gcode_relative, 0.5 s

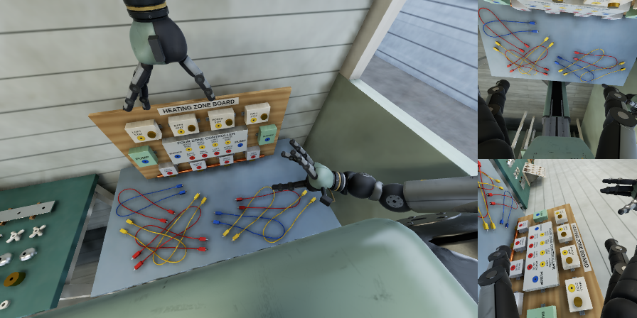R 349 -212 346, 42 91 0, 18 -9 98, 126, tips 0 -76 145, 23 103 129, 0 74 147, -23 103 129. L 485 35 557, 0 0 -100, 0 -100 0, 126, tips 0 76 145, 23 -102 129, 0 -74 147, -23 -102 129. Base. Camera 126 -21 772, 58 -14 -80, -24 -97 0

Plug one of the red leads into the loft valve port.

T1 G91 G1 X-3.2 Y18.0 Z-28.8 A13.7 B13.8 C-8.3 S126.1
T2 G91 G1 X-0.3 Y-0.1 Z0.1
